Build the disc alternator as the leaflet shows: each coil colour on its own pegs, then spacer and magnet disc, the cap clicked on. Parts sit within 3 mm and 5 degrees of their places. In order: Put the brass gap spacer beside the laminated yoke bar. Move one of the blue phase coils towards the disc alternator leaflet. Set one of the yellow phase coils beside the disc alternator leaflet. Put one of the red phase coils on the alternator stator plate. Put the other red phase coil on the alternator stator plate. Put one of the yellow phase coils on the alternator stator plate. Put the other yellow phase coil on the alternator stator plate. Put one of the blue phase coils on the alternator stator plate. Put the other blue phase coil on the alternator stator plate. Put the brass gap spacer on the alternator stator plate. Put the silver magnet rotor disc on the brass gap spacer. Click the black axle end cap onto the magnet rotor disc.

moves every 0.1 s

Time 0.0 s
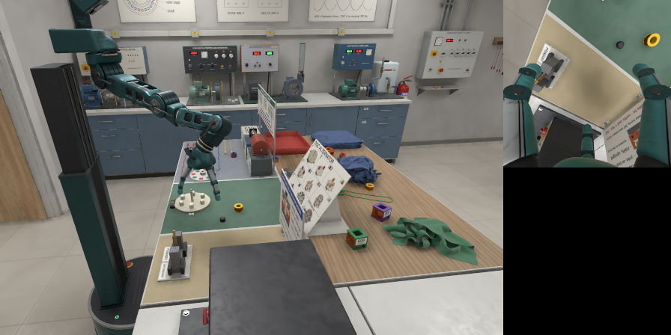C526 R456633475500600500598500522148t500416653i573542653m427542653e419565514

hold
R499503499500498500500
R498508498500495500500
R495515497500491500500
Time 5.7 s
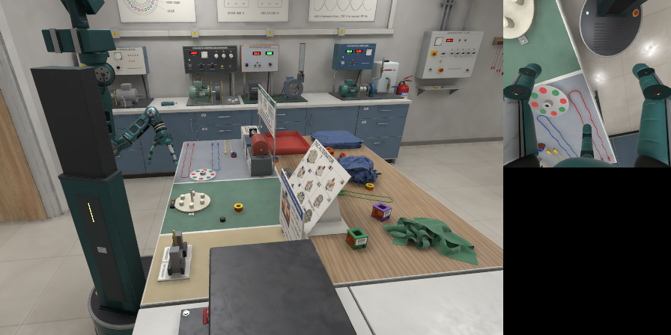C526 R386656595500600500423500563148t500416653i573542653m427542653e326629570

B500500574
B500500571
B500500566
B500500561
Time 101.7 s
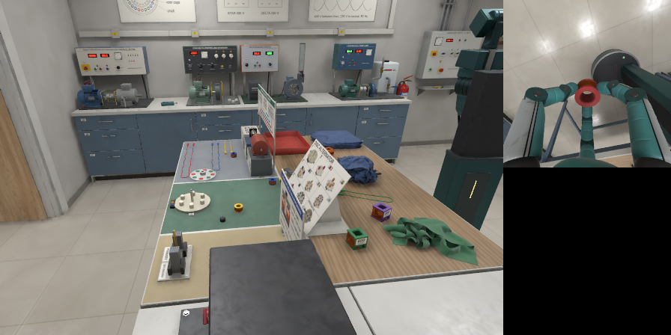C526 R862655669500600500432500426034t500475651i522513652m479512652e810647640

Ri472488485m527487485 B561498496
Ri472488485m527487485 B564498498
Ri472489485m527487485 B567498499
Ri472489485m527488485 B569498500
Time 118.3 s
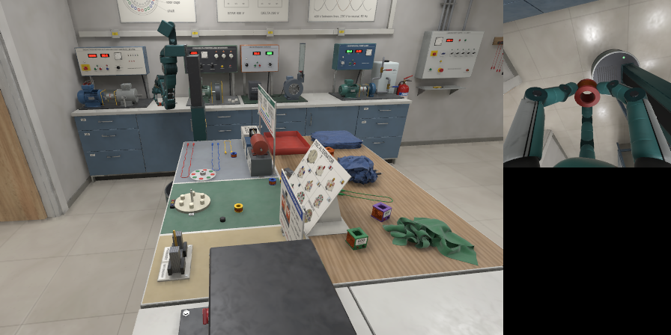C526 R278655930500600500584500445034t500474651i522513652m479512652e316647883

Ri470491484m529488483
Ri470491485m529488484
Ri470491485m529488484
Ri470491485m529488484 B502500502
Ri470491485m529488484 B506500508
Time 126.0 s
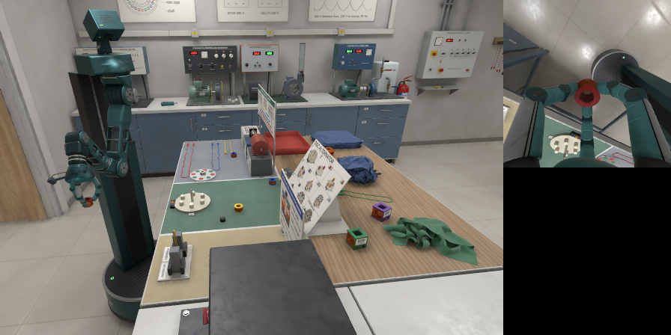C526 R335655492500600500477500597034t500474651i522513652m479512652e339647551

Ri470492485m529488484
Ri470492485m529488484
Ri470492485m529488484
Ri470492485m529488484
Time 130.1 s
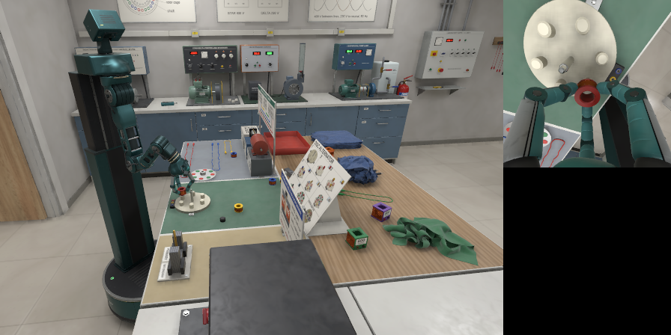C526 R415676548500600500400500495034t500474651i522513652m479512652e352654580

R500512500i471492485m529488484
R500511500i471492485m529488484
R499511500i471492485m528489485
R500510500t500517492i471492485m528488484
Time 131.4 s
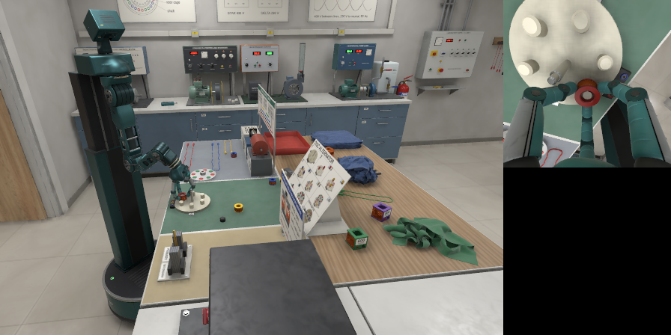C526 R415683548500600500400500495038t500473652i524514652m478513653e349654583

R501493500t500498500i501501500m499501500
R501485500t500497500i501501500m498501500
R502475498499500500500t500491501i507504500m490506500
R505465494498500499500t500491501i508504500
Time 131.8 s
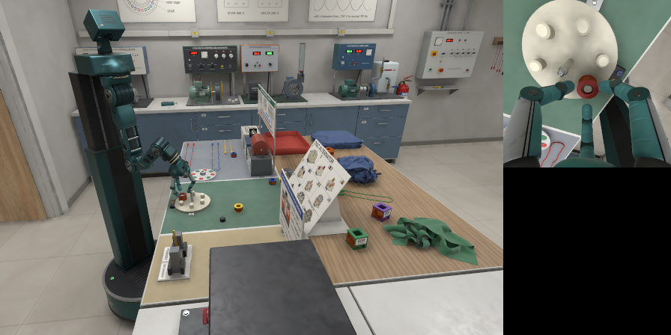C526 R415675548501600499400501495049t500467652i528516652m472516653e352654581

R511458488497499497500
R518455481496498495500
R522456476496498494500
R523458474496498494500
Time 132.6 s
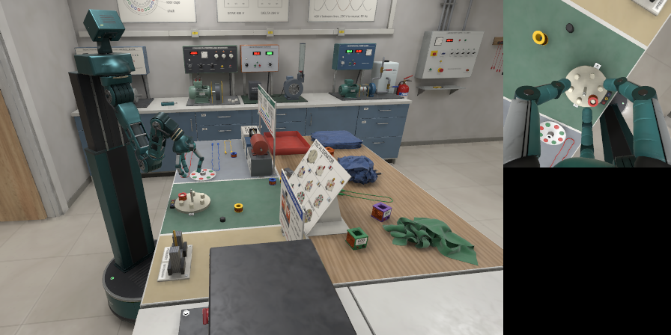C526 R433640527516598488401515492060t500462653i533519652m467519653e379643557

R523459471496501495500
R522459471496501495500
R522461472497501495500
R521463473497500496500
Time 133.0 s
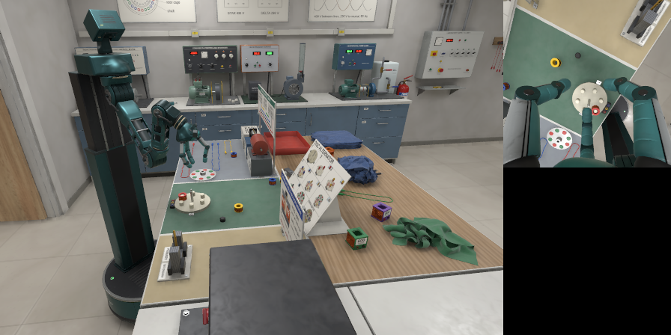C526 R443623515522596484402521492060t500462653i533519652m467519653e389631546

R519470477498500497500
R515479482498500497500
R510488488
hold
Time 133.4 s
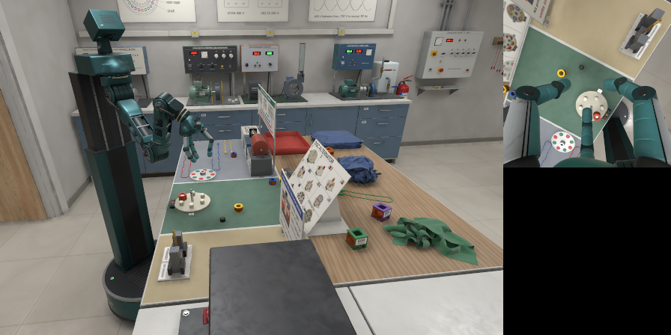C526 R448615509524595482403523492060t500462653i533519652m467519653e394623539

hold
hold
hold
B500500501
B504500506
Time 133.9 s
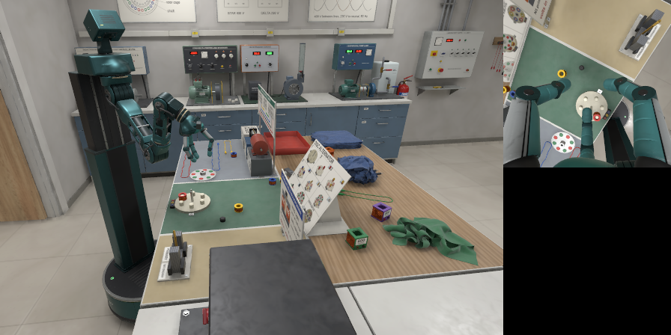C526 R448615509525595481403524492060t500462653i533519652m467519653e395623539

B511500516
B521500526
R504502500 B529501534
B536501541
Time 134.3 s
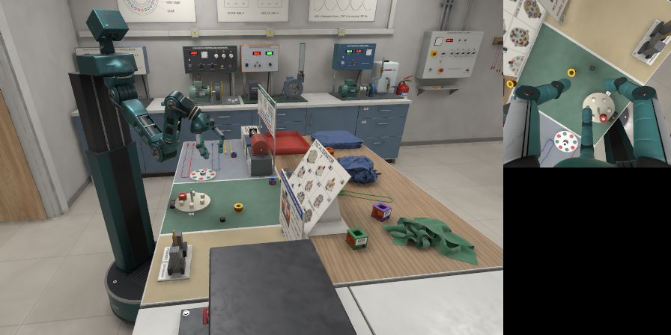C526 R462615517527595484404524483060t500462653i533519652m467519653e406623541

B542501549
B548501557
R501500501 B552502566
B555502572
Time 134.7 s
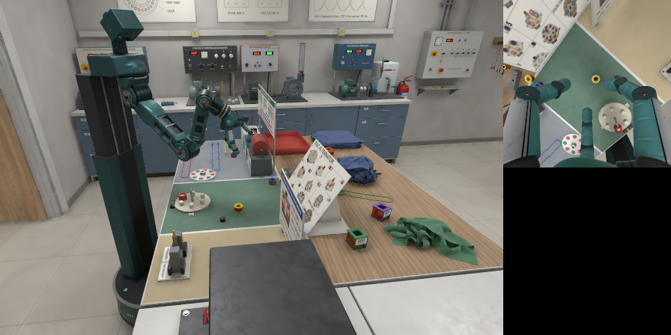C526 R492615532529595489409524466060t500462653i533519652m467519653e432623547

B556502575
B557502577
B556503579
R499499502 B553502576
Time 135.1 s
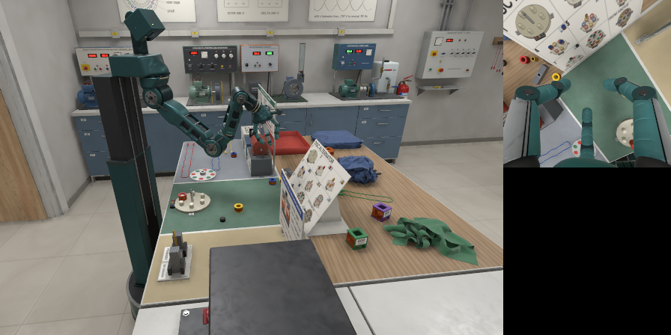C526 R524615558530595496419524446060t500462653i533519652m467519653e461623559

R499499502 B549502570
B544502563
R498499500 B538501557
B530501545
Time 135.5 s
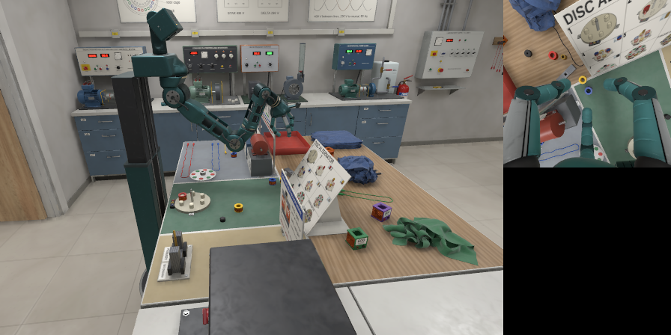C526 R544615585531595501430523432060t500462653i533519652m467519653e482623574

R498499499 B522500534
B514500522
R497498498 B506500510
R497498497
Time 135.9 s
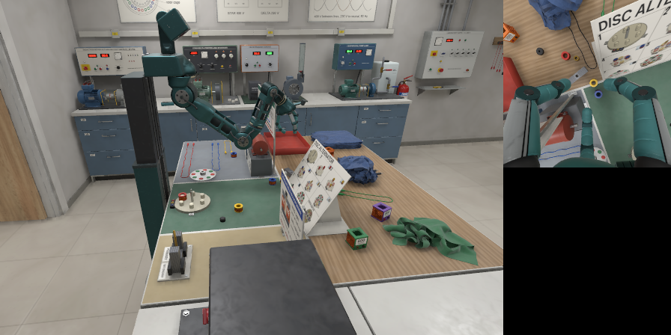C526 R550615595530595503435523428060t500462653i533519652m467519653e489623580

R498499498
hold
hold
hold
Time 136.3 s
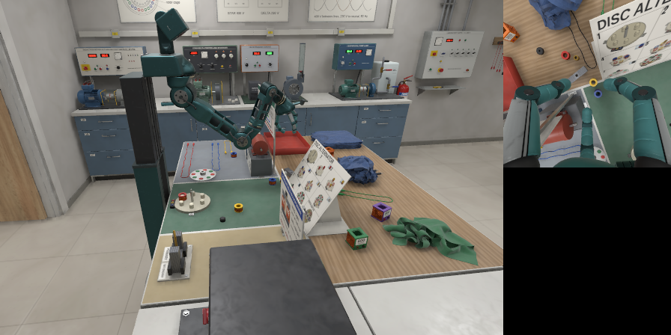C526 R549615595531595504435524428060t500462653i533519652m467519653e489623580

hold
hold
hold
R500501500
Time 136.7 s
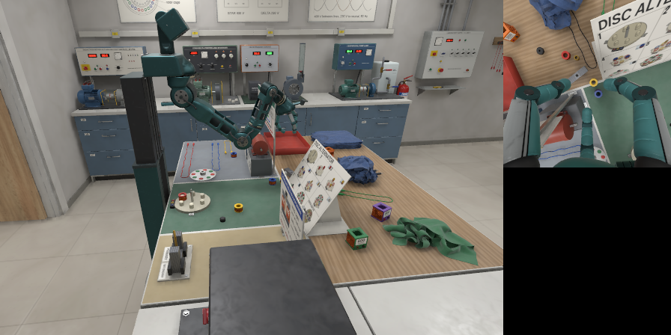C526 R549615595531595504435524427060t500462653i533519652m467519653e489623580

R500507500e500507500
R500514500e500514500
R500521500e500520500
R500525500e498524500
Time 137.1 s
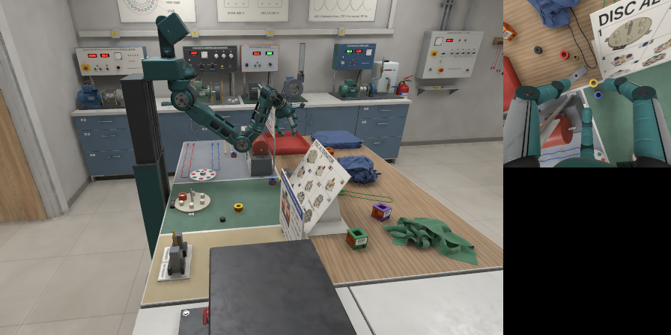C526 R549621595531595504435524427060t500462653i533519652m467519653e488628580

R500526500e498525500
R500524500e499524500
R500522500e500522500
R500521500e500521500
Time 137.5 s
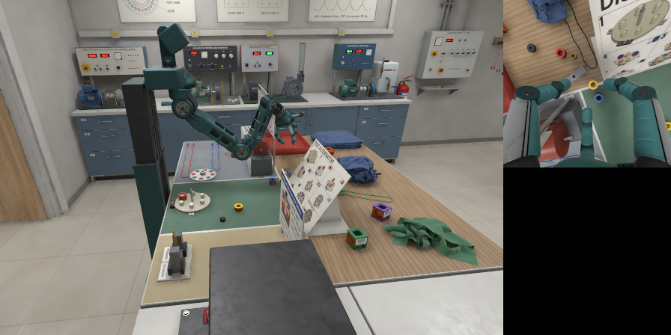C526 R549631595531595504435524427060t500462653i533519652m467519653e488638580

R500520500e500520500
R500520500e500520500
R500521500e500521500
R500521500e500521500
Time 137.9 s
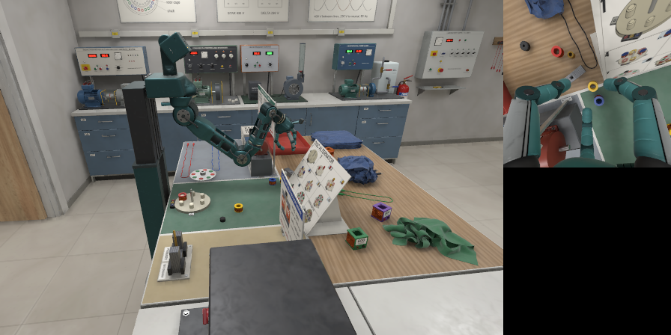C526 R549640595531595504435524427060t500462653i533519652m467519653e488647580

R500520500e501520500
R500518500e502519500
R500513500e504516500
R500507500
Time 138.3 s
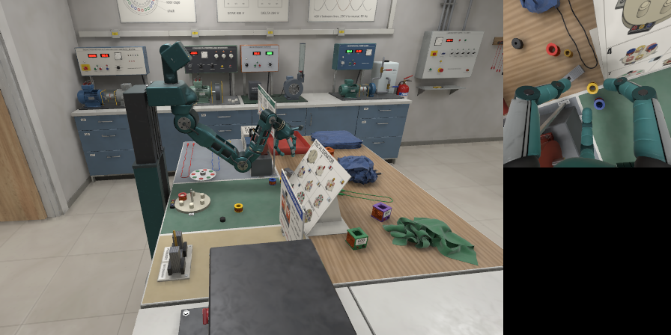C526 R549647595531595504435524427060t500462653i533519652m467519653e488655580

hold
hold
hold
hold
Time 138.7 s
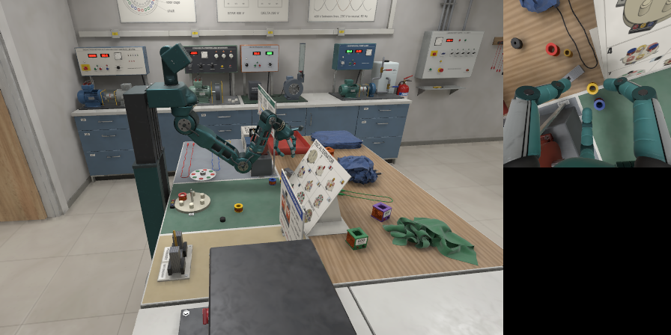C526 R549648595531595504435524427060t500462653i533519652m467519653e489655580

R505503509499499501500
R511506518498498503500
R519512527498495505500
R525518530498493506500
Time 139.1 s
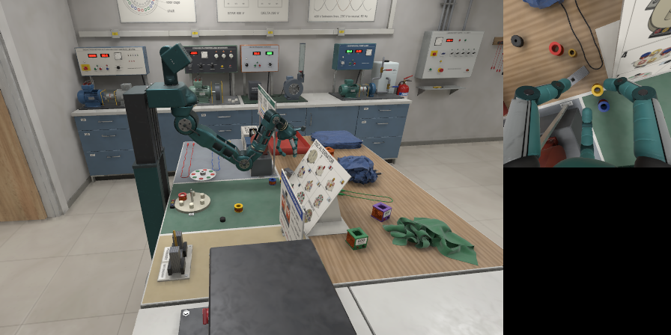C526 R553650601527596503437519425060t500462653i533519652m467519653e490653584

R532524530499492507500
R537527527501492507500
R540530523502493506500
R540530520501494506500
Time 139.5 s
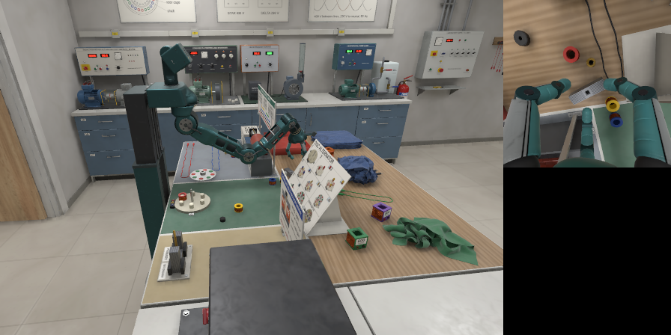C526 R567661613515599505444513418060t500462653i533519652m467519653e495645589

R537529518501497504500
R533527517501500503500
R524524516500502501500
R516518513499503500500
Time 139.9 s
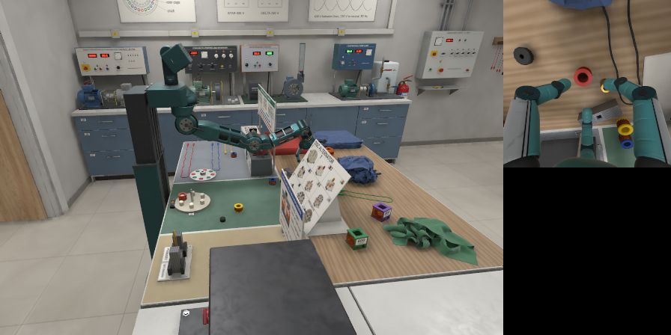C526 R580673620508600505444509417060t500462653i533519652m467519653e502631593

R508511508
R504504503
R501501501
hold
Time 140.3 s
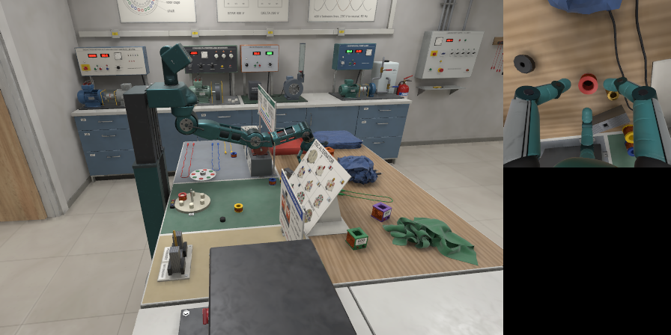C526 R582676622509600504443508418060t500462653i533519652m467519653e502628594

Rt500501500i499500500m502499500
R501508500501501499500t500505500i496498500m505497500
R501518500
R500524500t500505500i496498500m505497500
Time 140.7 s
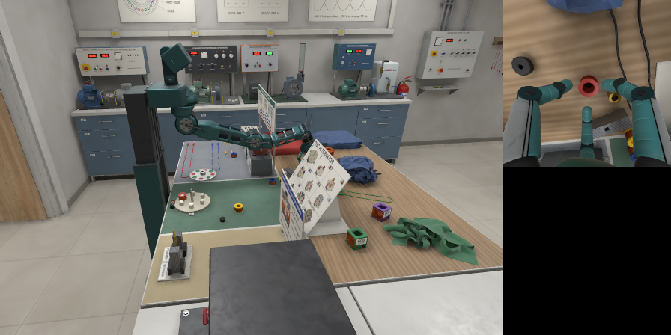C526 R582679623510599505442510419052t500466652i530517652m471517653e502630594

R500522500t500505500i496498500m505497500
R500517500t500505500i496498500m505497500
R500510500t500505500i496498500m505497500
R501505500t500505500i496498500m505497500
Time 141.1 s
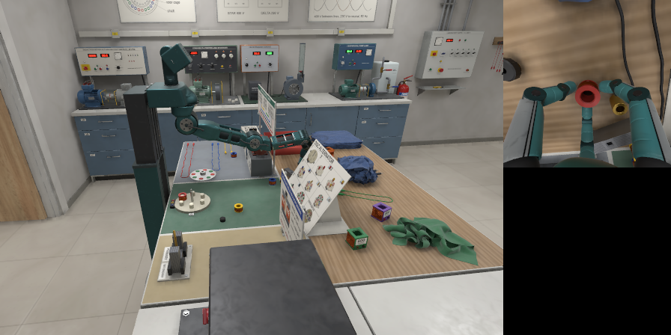C526 R582686623510599505442510419041t500472652i526515652m476514653e502630594

Rt500505500i496498500m501499500
Rt500500499i496498500
R500500500t500506498i492496497m509495496
Rt500513494i484491492m519489490
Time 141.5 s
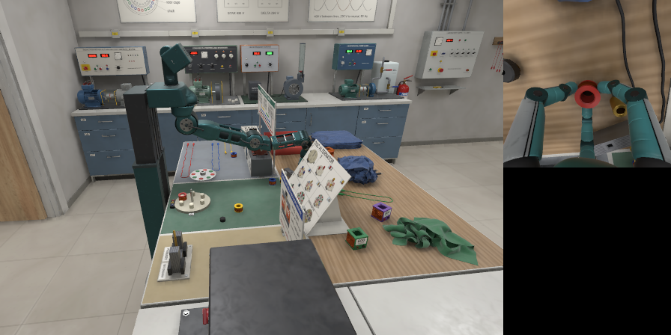C526 R583687623510599505442510419037t500474652i524514653m477513653e502630594

Rt500516493i481489490m521488489
Rt500515494i482490491
hold
R500498500
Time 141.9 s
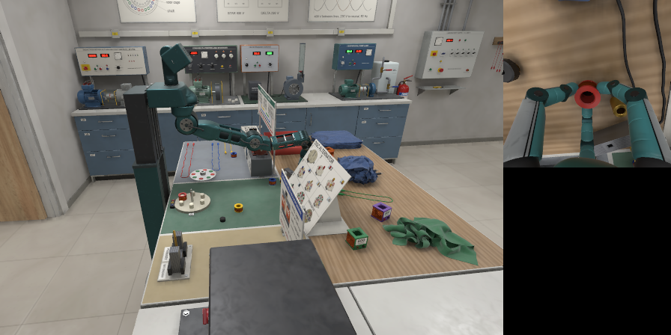C526 R583687623510599505442510419034t500475652i523513652m478513652e502630594

R500494500
R500490500
R500488500
R499487500t500515494i481490491m520488490
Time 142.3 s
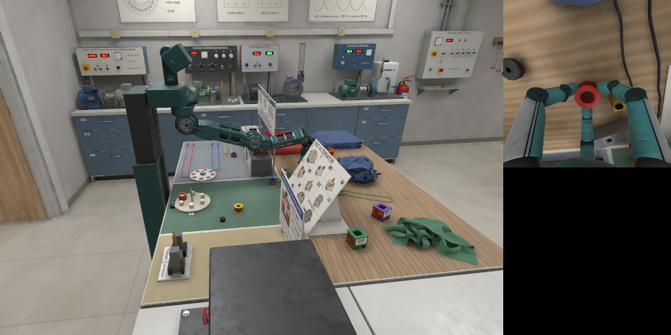C526 R583684623510599505442510419034t500475652i523513652m478513652e502630594

R500490500t500517493i479488489m523487488
Rt500519491i476487487m525485486
Rt500521490i475486485m527484484
hold
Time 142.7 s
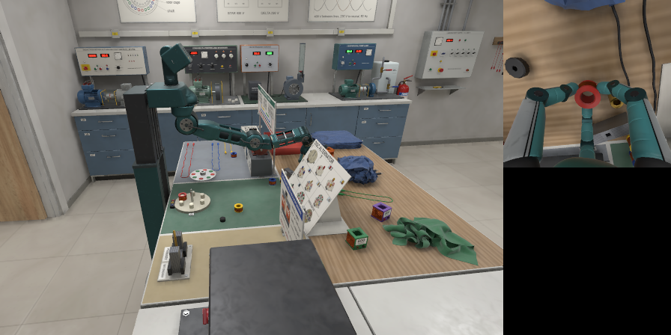C526 R583681623510599505442510419034t500476652i523513652m479512652e502630594

Ri475486486
R499498500
R499494500e499498500
R500488500e499491500
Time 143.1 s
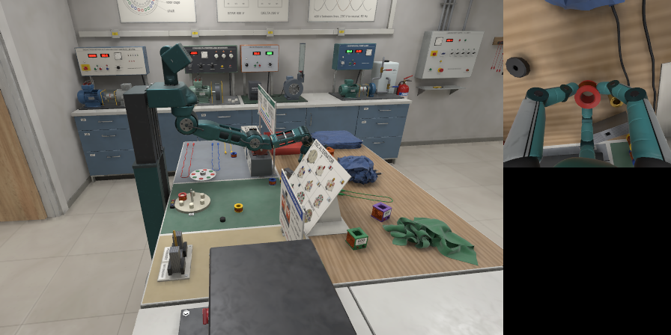C526 R582681623510599505442510419034t500476652i523513652m479512652e502630594

R500482500e500484500
R500478500e500481500
R500478500e499481500
R500480500e500482500
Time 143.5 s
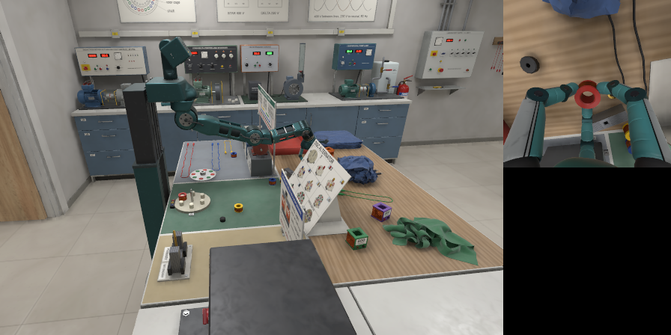C526 R583672623510599505442510419034t500476652i523513652m479512652e502622594

R500482500e499483500
R500483500e499484500
R500484500e499484500
R499484500e499484500
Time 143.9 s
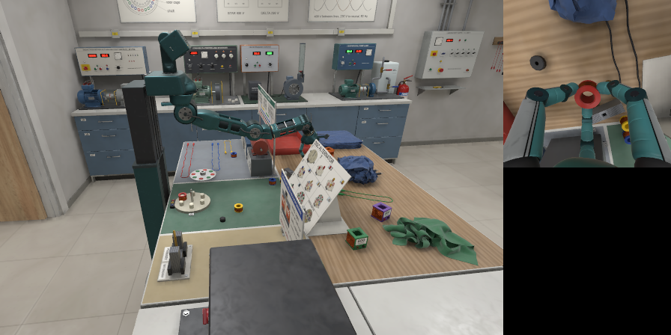C526 R583665623510599505442510419034t500476652i523513652m479512652e502616594

R499482500e499483500
R500481500e499482500
R500482499e500482500
R500482499e500482500
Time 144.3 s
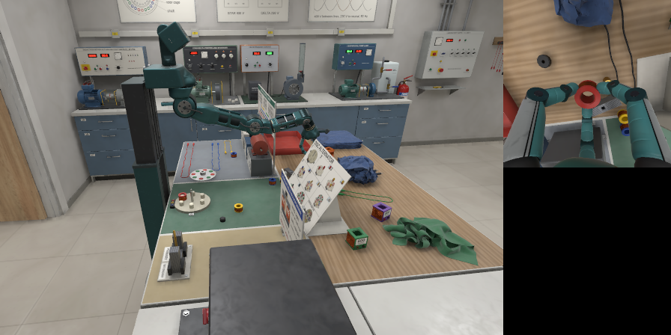C526 R583658623510599505442510419034t500476652i523513652m479512652e502608594

R500482500e499482500
R500483500e499482500
R500482500e499482500
R500481500i475486486m526484485e499482500
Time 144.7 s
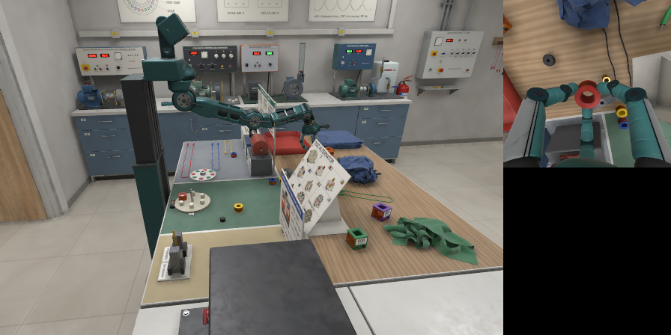C526 R583650623510599505442510419034t500476652i523513652m479512652e502601594

R500481500e500482500
R500483500e499483500
R500484500e499483500
R500483500e499483500
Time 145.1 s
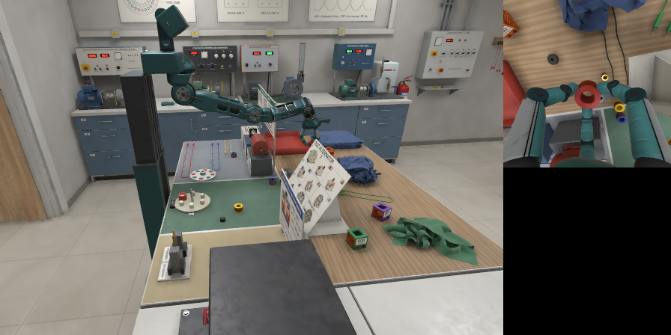C526 R583643623510599505442510419034t500476652i523513652m479512652e502594594

R500481500e499483500
R499483500e499484500
R500483500e499482500
R500483500e499482500
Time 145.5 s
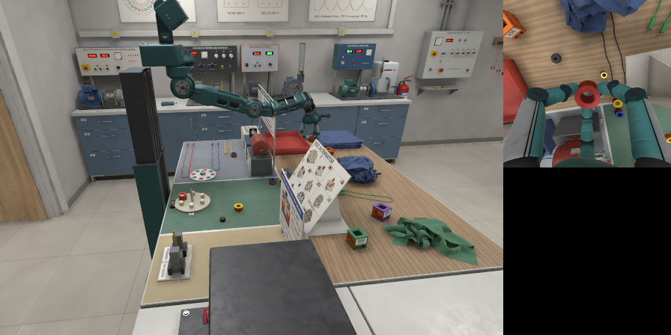C526 R582636623510599505442510419034t500476652i523513652m479512652e502586594

R500481500e500482500
R500482500e499483500
R500486500e499484500
R500491500e499487500
